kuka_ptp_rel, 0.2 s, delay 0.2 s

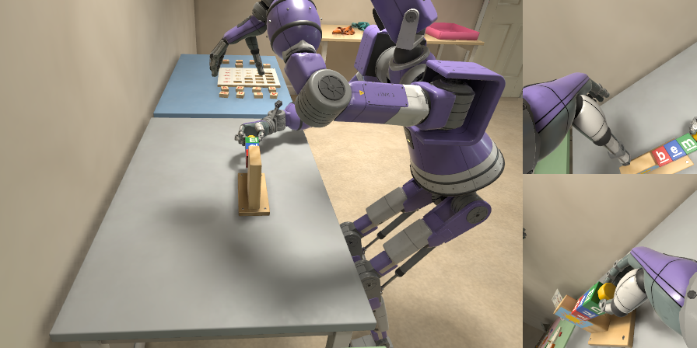R joints 38 43 -22 98 138 -32 -7, 509 -118 110, 0 100 0, 100 0 1, 26, tips 15 27 124, 24 67 125, 6 69 125, -10 40 66. L joints 123 15 -51 93 54 -115 58, 555 23 381, 0 0 -100, -100 0 0, 96, tips 15 12 123, 21 -106 124, 4 -106 125, -13 -107 122. Torso joints 360. Base. Camera 566 954 655, -7 -84 -53, -100 6 4

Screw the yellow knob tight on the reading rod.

R: PTP_REL {A1 10.66, A2 9.56, A3 -14.61, A4 3.56, A5 -3.00, A6 5.67, A7 22.23}
R: GRIP(7.7)
R: SET_thumb({thumb_x 0.4, thumb_y 7.5, thumb_z -3.2})
R: SET_index({index_x -0.1, index_y -2.8, index_z -0.8})
R: SET_middle({middle_x -0.8, middle_y -3.5, middle_z -1.5})
R: SET_ring({ring_x 0.0, ring_y 0.0, ring_z -2.6})
L: PTP_REL {A1 -0.04, A2 0.09, A3 0.04, A4 0.02, A5 0.02, A6 0.04, A7 -0.05}
